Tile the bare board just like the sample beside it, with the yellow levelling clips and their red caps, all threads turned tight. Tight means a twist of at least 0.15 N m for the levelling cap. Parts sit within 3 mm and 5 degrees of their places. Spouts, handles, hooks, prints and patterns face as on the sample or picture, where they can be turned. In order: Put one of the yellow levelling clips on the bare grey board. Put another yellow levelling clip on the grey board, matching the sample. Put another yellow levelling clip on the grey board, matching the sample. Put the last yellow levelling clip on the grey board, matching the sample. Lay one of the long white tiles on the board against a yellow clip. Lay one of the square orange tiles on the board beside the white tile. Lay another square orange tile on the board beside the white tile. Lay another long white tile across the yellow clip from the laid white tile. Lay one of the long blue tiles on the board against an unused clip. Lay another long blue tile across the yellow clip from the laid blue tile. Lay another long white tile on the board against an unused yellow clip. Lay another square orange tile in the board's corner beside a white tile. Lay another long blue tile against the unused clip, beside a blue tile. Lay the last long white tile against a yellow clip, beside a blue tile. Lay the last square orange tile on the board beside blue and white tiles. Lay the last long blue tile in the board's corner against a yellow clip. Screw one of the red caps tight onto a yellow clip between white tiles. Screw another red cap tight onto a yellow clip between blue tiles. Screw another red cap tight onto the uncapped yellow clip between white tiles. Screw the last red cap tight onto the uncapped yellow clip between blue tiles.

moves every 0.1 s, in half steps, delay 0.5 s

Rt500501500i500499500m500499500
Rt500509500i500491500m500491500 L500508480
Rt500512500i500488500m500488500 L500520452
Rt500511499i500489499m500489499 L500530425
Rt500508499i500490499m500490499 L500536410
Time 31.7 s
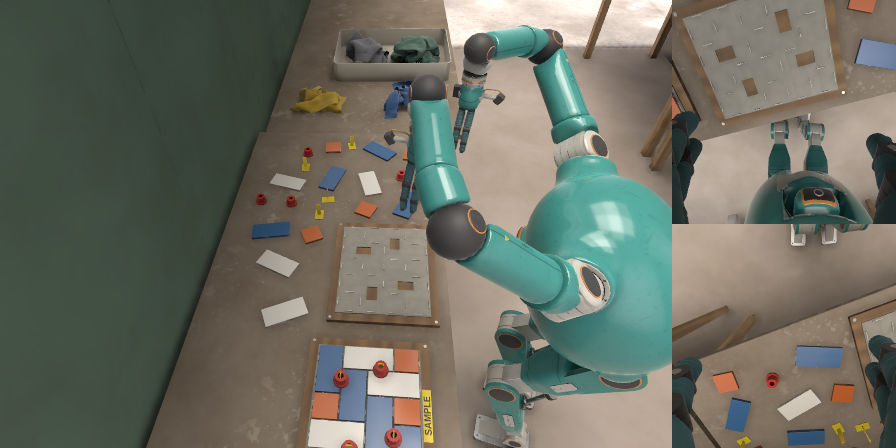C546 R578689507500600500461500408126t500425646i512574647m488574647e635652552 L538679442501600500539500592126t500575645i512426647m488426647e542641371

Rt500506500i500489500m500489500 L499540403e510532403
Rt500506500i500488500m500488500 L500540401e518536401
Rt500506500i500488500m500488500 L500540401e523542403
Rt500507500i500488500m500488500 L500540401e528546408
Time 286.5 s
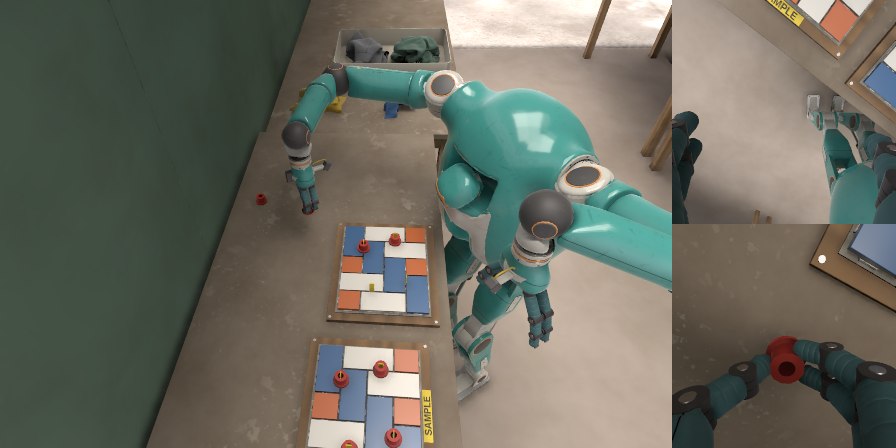C546 R468730480503600496544495410016t500483645i512515646m488518647e490673554 L570682362501600500453500588126t500575645i512426647m488426647e639645344

R548500424498464498500
R548500424496464496500
R548500423496464496500e500500422
R548500423498466498500
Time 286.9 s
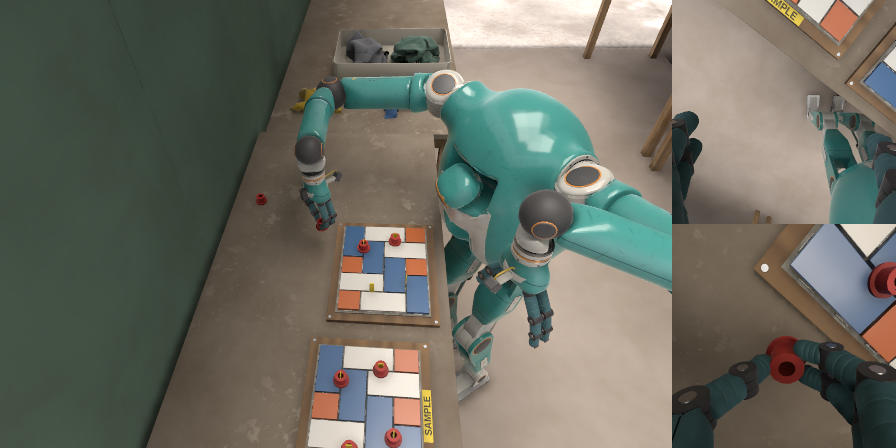C546 R479730463506600494566492426016t500483645i512515646m488518647e486677541 L570682362501600500453500588126t500575645i512426647m488426647e639645344

R548498423498466498500
R548500424498464496500
R546500426498464496500
R544500430498468498500
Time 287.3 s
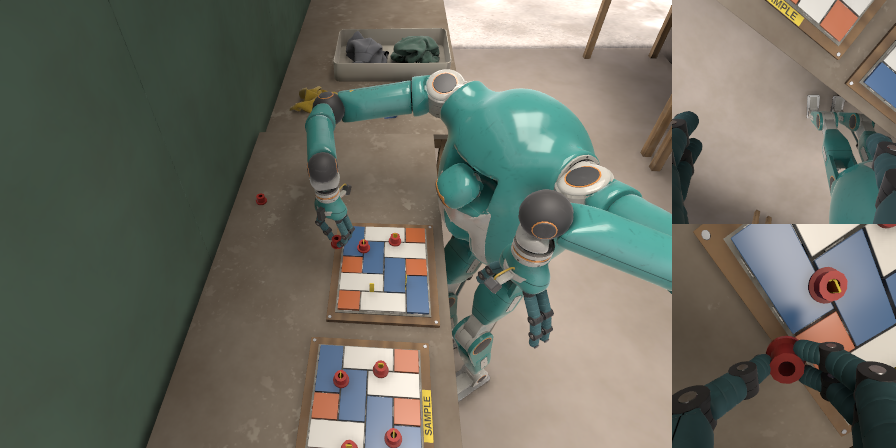C546 R490730447509599494584489447016t500483645i512515646m488518647e484679524 L570682361501600500453500588126t500575645i512426647m488426647e639645344

R537500442498474498500
R528500455500482498500
R515500475500490500500
hold
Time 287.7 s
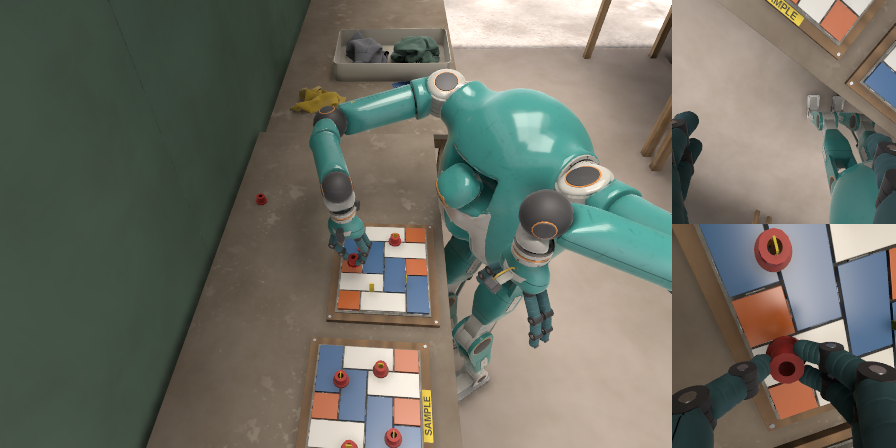C546 R501730430513599496595486471016t500483645i512515646m488518647e486679506 L570682361501600500453500588126t500575645i512426647m488426647e639645344

hold
hold
hold
hold
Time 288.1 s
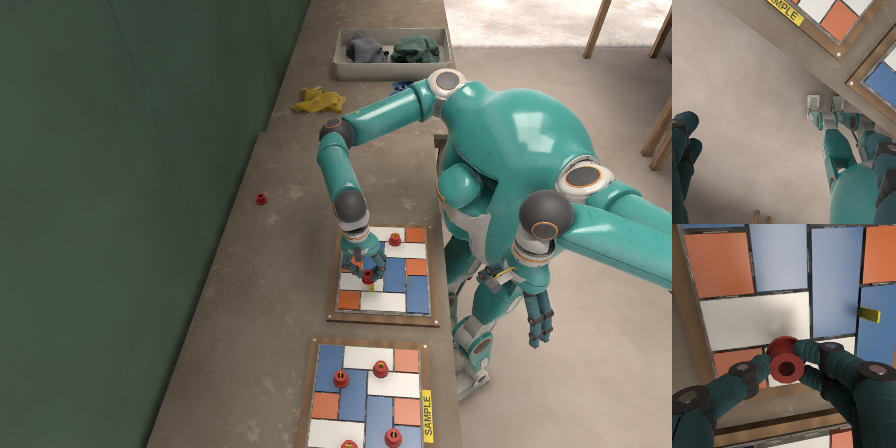C546 R509730417516599499598484491016t500483645i512515646m488518647e491679492 L570682361501600500453500588126t500575645i512426647m488426647e639645344

R500504502498500500500
R500508504494500498500
R500510504
R500508502
